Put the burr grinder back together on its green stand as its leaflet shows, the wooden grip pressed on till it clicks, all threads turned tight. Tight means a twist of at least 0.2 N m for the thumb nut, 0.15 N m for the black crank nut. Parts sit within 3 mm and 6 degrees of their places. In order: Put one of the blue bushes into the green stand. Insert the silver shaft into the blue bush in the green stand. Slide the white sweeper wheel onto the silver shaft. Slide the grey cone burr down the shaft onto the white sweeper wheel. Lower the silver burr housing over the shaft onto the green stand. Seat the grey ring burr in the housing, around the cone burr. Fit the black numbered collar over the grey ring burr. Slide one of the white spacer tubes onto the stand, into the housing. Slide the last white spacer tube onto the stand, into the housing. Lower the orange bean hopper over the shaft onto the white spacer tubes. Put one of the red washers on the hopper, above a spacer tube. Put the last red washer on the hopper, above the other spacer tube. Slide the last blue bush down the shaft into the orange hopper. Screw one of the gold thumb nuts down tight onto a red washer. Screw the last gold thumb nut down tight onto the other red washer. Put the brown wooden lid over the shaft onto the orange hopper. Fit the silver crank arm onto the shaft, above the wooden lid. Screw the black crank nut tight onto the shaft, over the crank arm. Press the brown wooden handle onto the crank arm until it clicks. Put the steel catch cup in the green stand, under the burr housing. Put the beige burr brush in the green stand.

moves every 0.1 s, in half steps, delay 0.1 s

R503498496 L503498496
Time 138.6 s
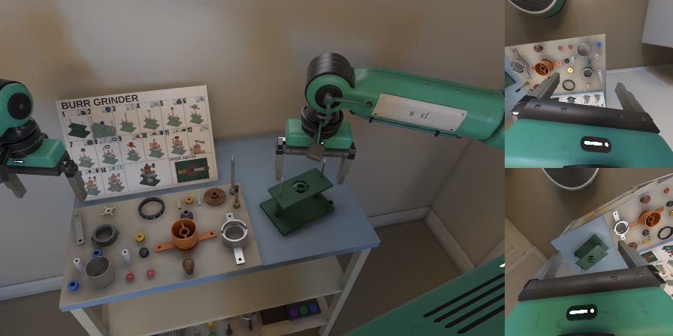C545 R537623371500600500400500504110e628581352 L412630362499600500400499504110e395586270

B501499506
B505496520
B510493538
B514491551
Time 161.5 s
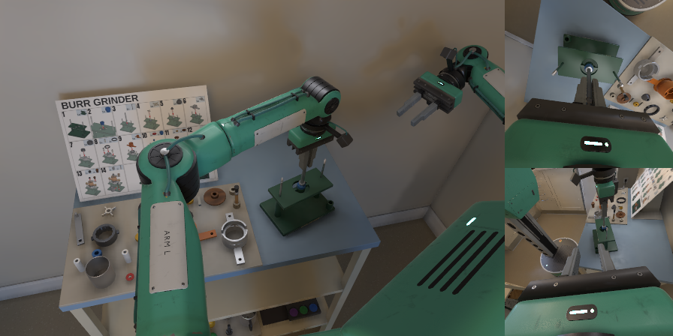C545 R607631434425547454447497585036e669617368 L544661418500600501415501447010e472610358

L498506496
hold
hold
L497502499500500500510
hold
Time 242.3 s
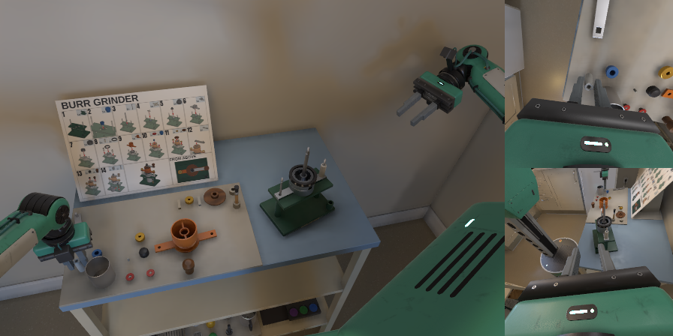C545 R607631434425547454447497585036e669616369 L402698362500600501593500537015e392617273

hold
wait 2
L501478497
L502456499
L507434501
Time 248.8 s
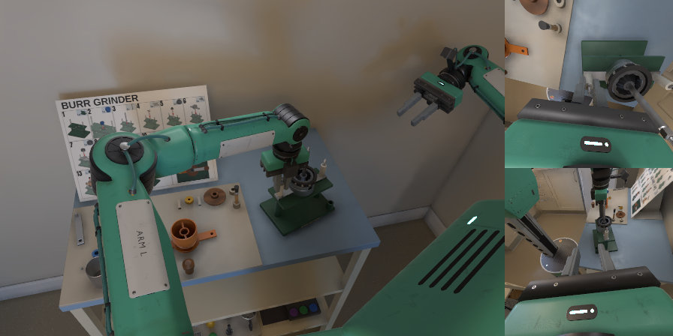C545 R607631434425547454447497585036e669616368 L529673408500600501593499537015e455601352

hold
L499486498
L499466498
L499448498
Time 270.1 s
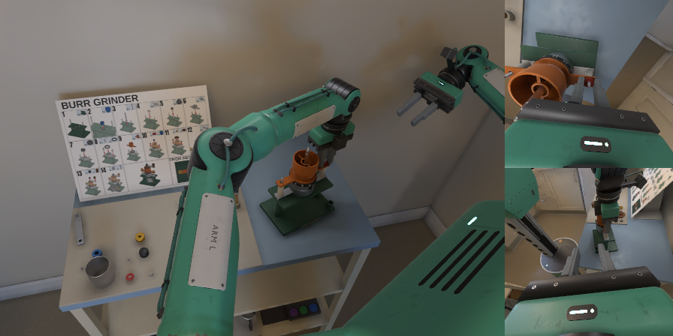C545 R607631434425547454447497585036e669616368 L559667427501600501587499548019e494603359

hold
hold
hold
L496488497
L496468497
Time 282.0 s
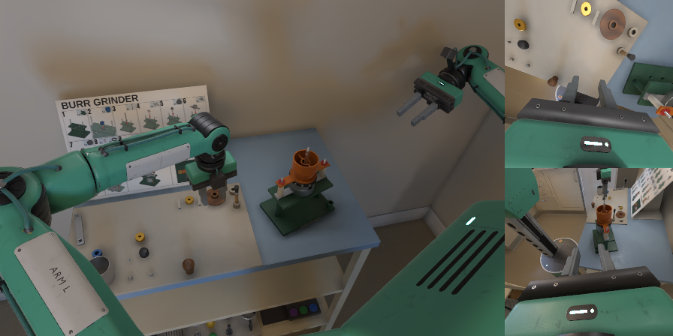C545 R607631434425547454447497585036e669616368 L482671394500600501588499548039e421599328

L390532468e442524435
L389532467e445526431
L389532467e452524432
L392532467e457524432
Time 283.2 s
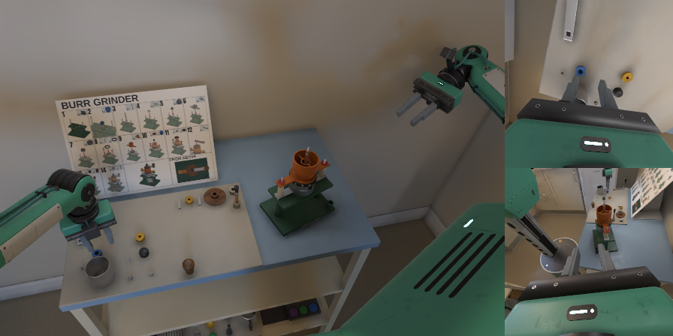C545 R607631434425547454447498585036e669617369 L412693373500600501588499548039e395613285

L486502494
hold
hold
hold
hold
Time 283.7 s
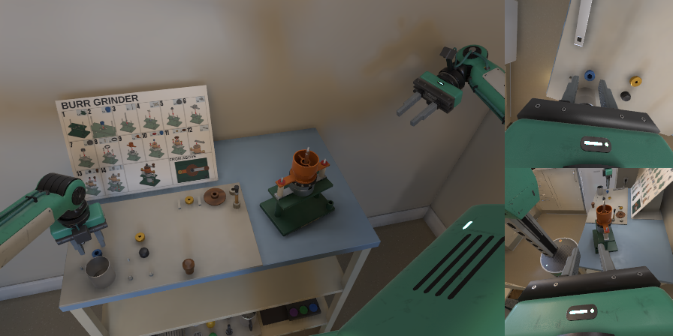C545 R607631434425547454447498585036e669617369 L409693372500600501587500548039e394614282

L502496499
L504496500
hold
hold
hold
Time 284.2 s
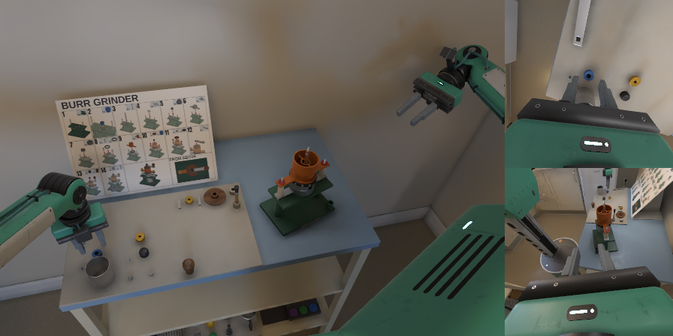C545 R607631434425547454447498585036e669617369 L409693372499600501588500548039e394614282

L501520497
L501540497
L499540498
L501530497
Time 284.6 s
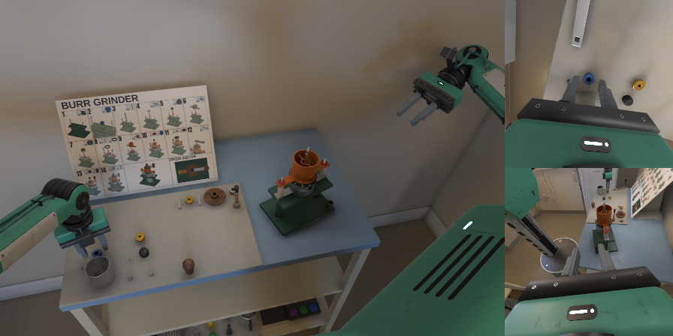C545 R607631434425547454447498585036e669617369 L409699372499600501588500548039e394615283

L502516499502498499500
hold
L501496497
L501496497500500500461
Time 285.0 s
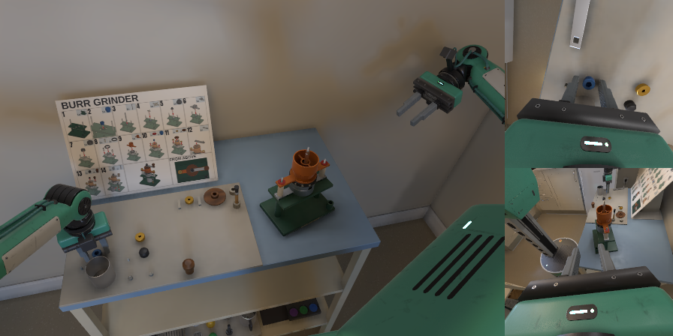C545 R607631434425547454447498585036e669617369 L409702372500600501587499549039e394617284

hold
hold
hold
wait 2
L509482500
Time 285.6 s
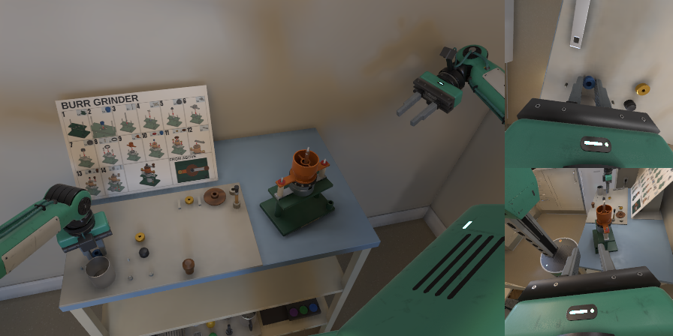C545 R607631434425547454447498585036e669617369 L409702372500600501587499549023e394617284

L522464504
L552454514e508478525
L582454524
L600450530
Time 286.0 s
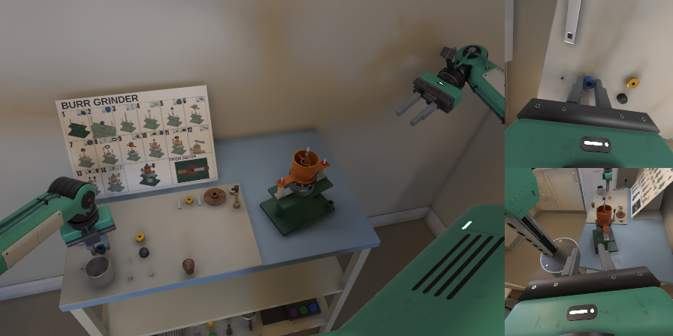C545 R607631434425547454447498585036e669617369 L415696374500600502587499549023e395614286

L606450532
L608448533e531470570
L610446532
L607446531
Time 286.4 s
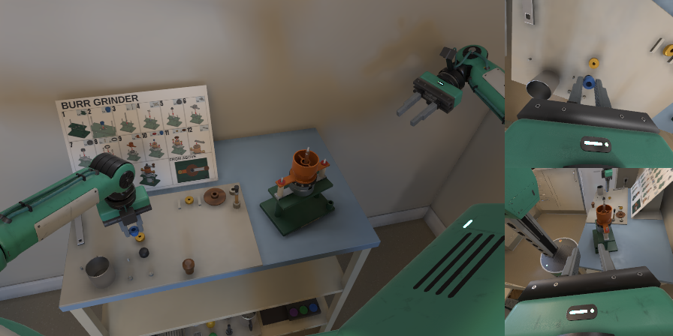C545 R607631434425547454447498585036e669617369 L438685382500600501587499549023e399609298

L607448531
L608448533e552470577
L607448531e559466576
L608448533e561470572
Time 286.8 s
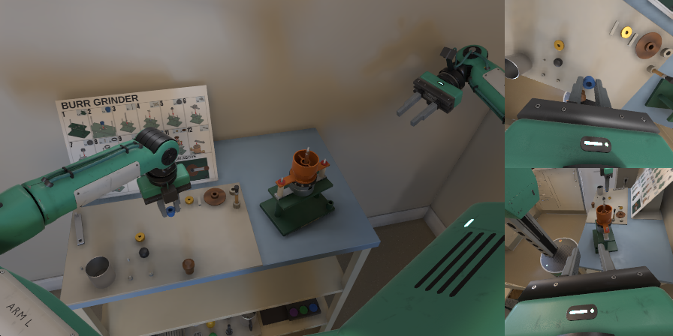C545 R607631434425547454447498585036e669616369 L461674389500600501587499549023e408603314

L608448533e567472571
L606448532e573474568
L606448532e578474566
L607448531e580476560
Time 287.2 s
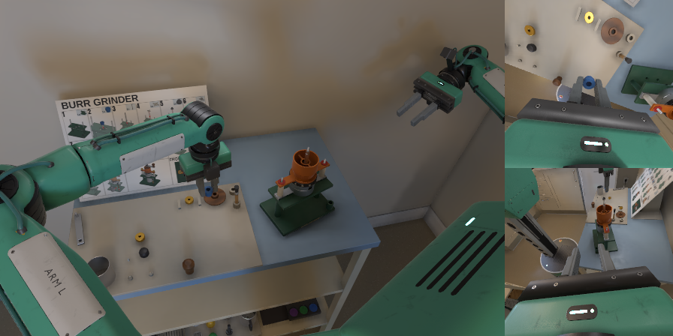C545 R607631434425547454447498585036e669616369 L485663397500600501587499549023e422596329

L607448531e585478558
L607448531e592478554
L606446532e597478550
L606446532e601482545
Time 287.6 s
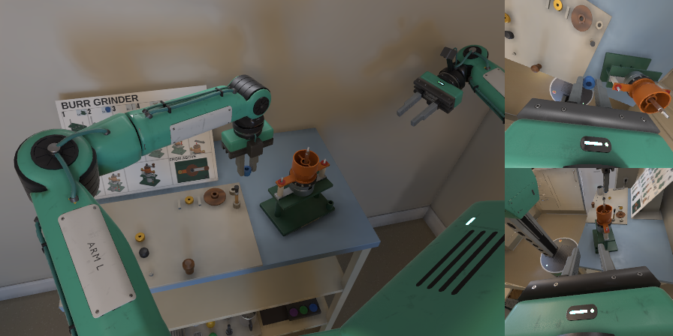C545 R607631434425547454447497585036e669616368 L509652405500600501587499549023e440590341

L606448532e606484541
L606452532e609488534
L598456529e609492530
L575476520e584502520
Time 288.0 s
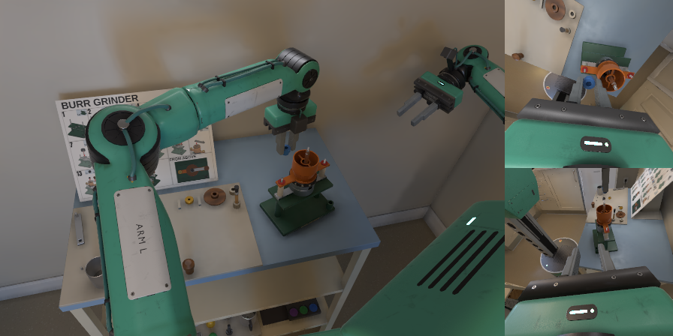C545 R607631434425547454447497585036e669616368 L532641413500600501587499549023e463585350

L547496512e556508514
L521504505
hold
hold
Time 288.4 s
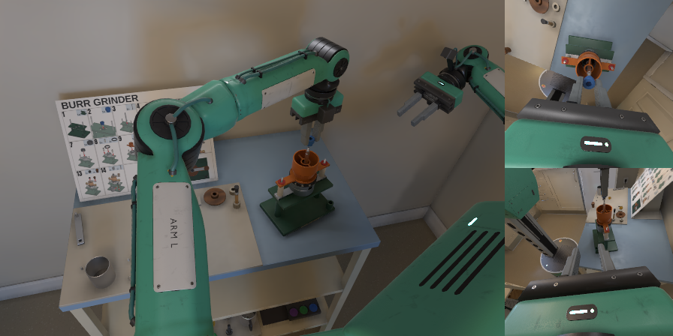C545 R607631434425547454447498585036e669616369 L545638417500600501587499549023e476585353

hold
hold
hold
L496498497
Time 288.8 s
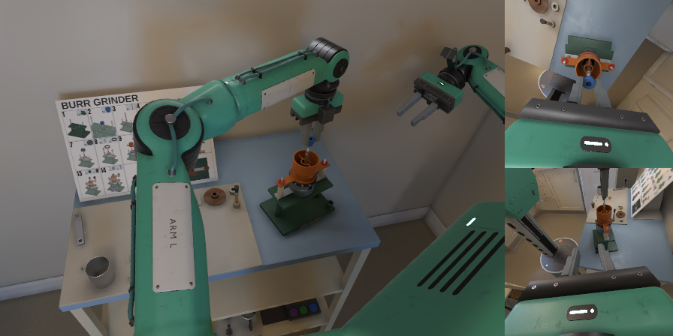C545 R607631434425547454447497585036e669616368 L545638417501600501587499549023e475585353

hold
L496498496
hold
hold
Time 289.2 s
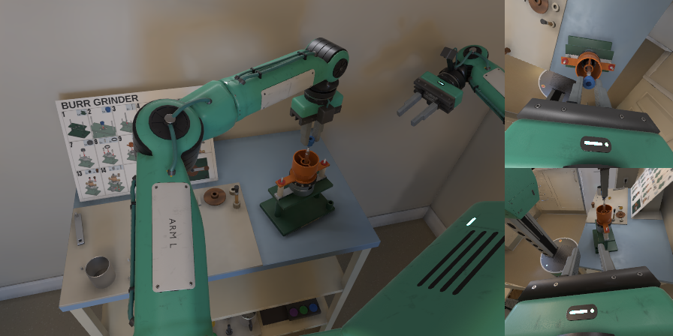C545 R607631434425547454447497585036e669616368 L544638417501600501587499549023e475585353

hold
L499502498
L499506498
L499508498
L498508496
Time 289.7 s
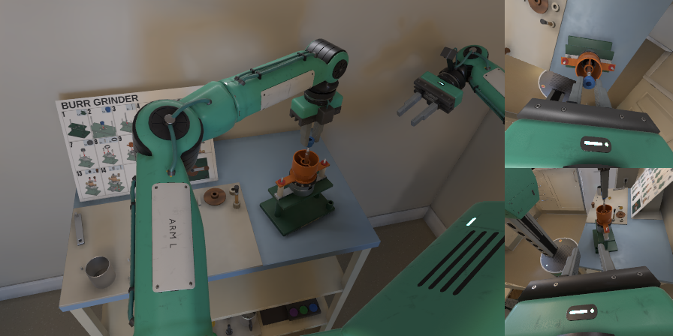C545 R607631434425547454447497585036e669616368 L544639417501600501587499549023e475586353

L498508496
L498508496
L498508496
L496508497
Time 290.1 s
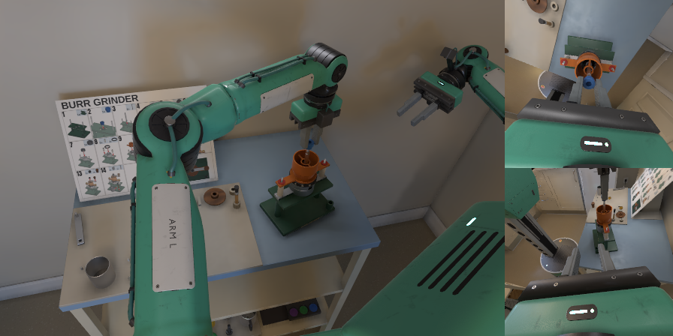C545 R607631434425547454447497585036e669616368 L544641417501600501587499549023e475587354

L496508497
L498508496
L499508498
L499508498
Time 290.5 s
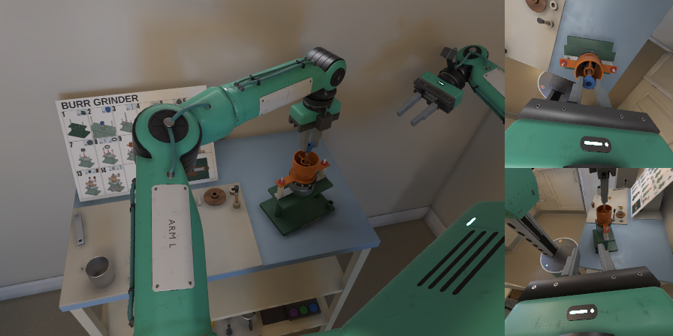C545 R607631434425547454447497585036e669616368 L544644417501600501587499549023e474588354

L498508496
L498510496
hold
L498502496
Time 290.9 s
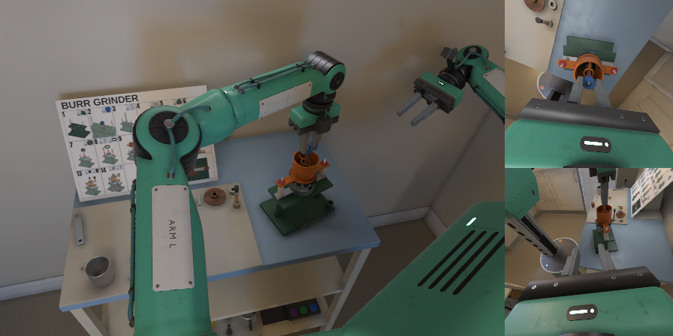C545 R607631434425547454447497585036e669616368 L544646417501600501587499549023e474589354

hold
hold
hold
L496518497501502502500
L496538497e503516505
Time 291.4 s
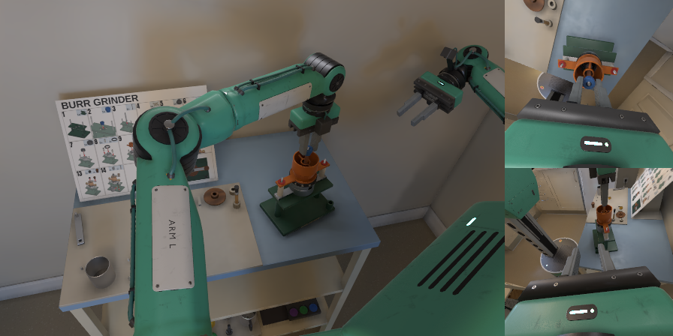C545 R607631434425547454447497585036e669616368 L544646417501600501587499549023e474590354

L498538496500500500500
L498524496
L496516496
L496510496
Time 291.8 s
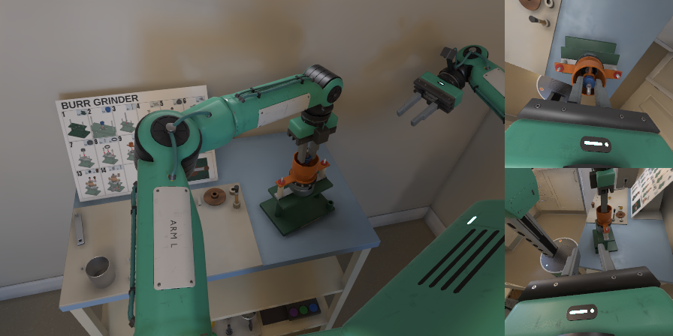C545 R607631434425547454447497585036e669616368 L544654417500600501587499549023e474592355

L496506496
hold
hold
hold
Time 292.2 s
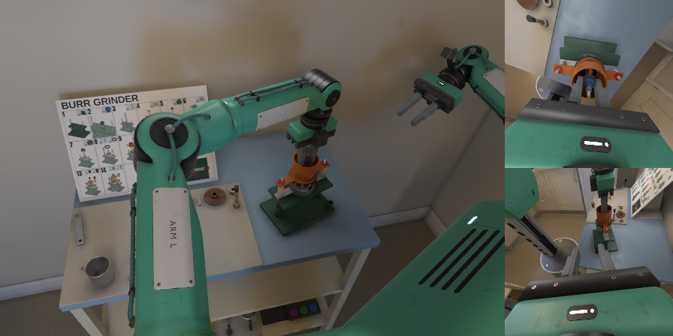C545 R607631434425547454447497585036e669616368 L544656417500600502587499548023e473593355

L498498496500500500500
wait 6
L498498496
L498498496500500500510
L498498496500500500508
hold
hold
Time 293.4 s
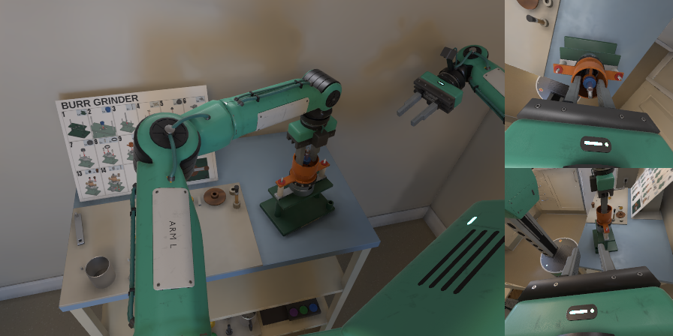C545 R607631434425547454447497585036e669616368 L544656417500600502587499548031e473593355

L499494498
L496474497
L494452496
L489430496500498500500
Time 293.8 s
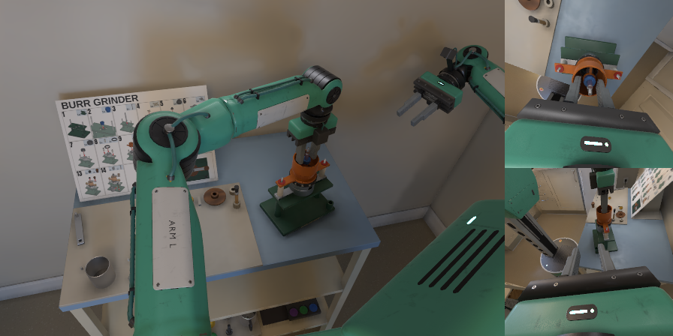C545 R607631434425547454447498585036e669616368 L544652417500600502587499549031e473593355

L476430497500492500510e497470490
L441466499500480500500e464482487
L409514501500470500500e438506489
L394550504500468500500e429522489
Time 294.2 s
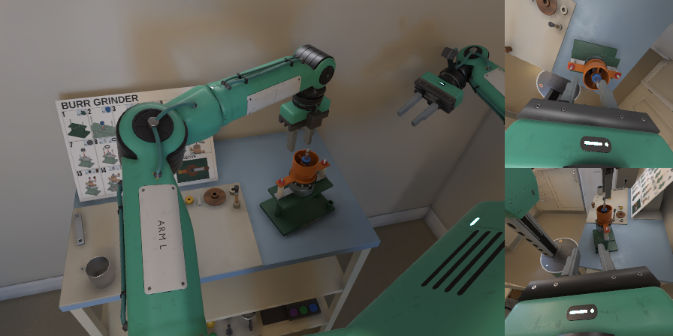C545 R607631434425547454447497585036e669616368 L535643417500600502582499557041e469587352

L397566505499468498500e431530488
L403568502499470498500e436534488
L404568501500470500500e439536486
L403568502500468500500e443536484
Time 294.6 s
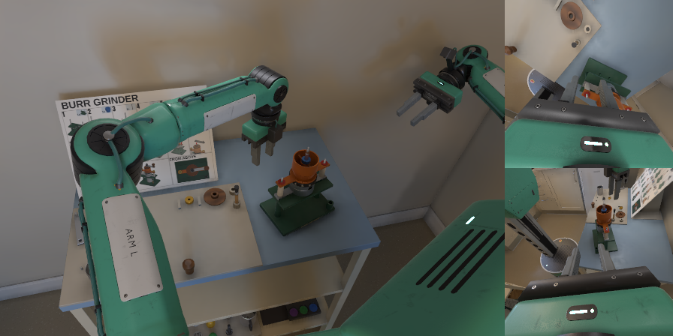C545 R607631434425547454447497585036e669616368 L513657418500600501566499575041e453592349

L403570502500468500500e450536485
L403568502500468500500e451538482
L404568501500468500500e456540484
L403568502500470500500e461538484
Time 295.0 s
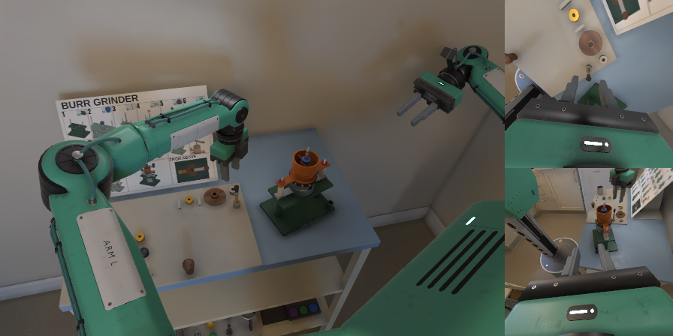C545 R607631434425547454447497585036e669616368 L492673419500600501546499589041e440599344

L403570502500470500500e461540481
L405566503500470500500e467540483
L411562502500472500500e472540485
L431548501501476502500e481532489
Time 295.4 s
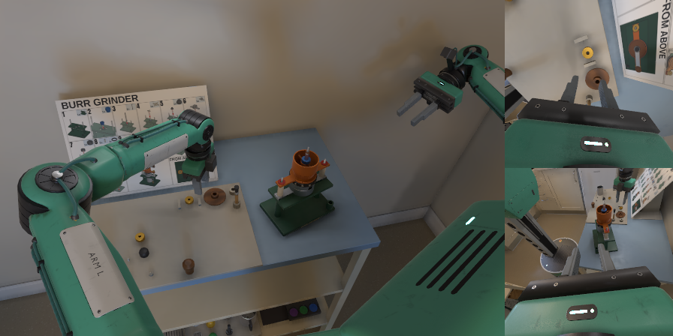C545 R607631434425547454447497585036e669616368 L471688419500600501524499597041e431607339

L455530500501484502500e495518498
L477514498
hold
hold
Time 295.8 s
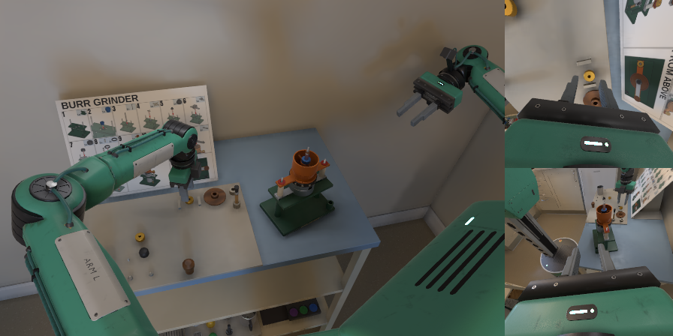C545 R607631434425547454447498585036e669616368 L463694419500600501515500599041e427611337

hold
L501520497502500499500
L502540499
L499540498
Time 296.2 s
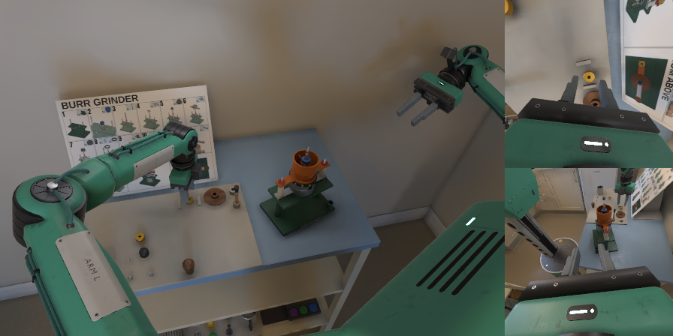C545 R607631434425547454447497585036e669616368 L463697419500600501515499599041e427612337

L501530497
L501514497
hold
L499498498
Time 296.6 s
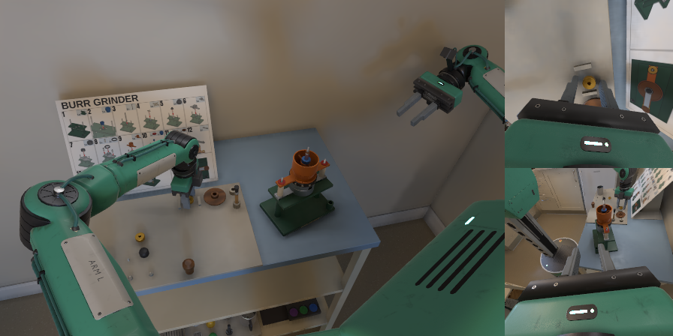C545 R607631434425547454447497585036e669616368 L463703420500600501515499599041e428616338

L499498498500500500460
hold
hold
hold
hold
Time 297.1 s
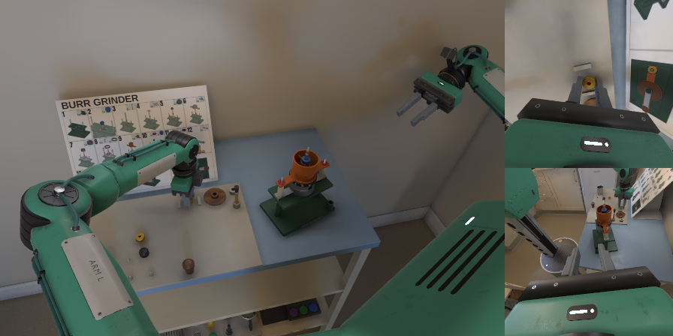C545 R607631434425547454447497585036e669616368 L463703420500600501515499599025e428616338

hold
L499478498
L504454498500496500500e502480499
L529440499500476500500e515464508
L555436499500452500500
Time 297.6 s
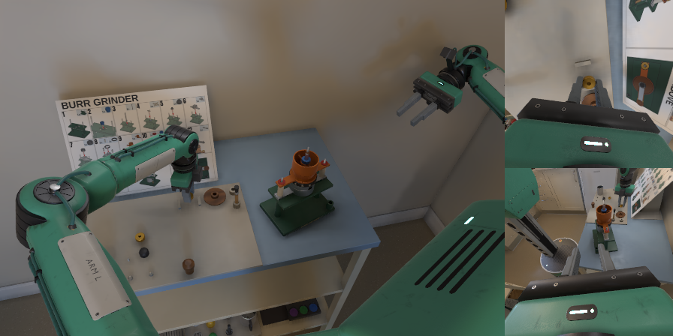C545 R607631434425547454447498585036e669616368 L464697420500600501511499599025e428614337

L580432502500432500500
L593430502499420498500e551460530
L598428502499416498500e558456531
L596428503500416500500e561460527
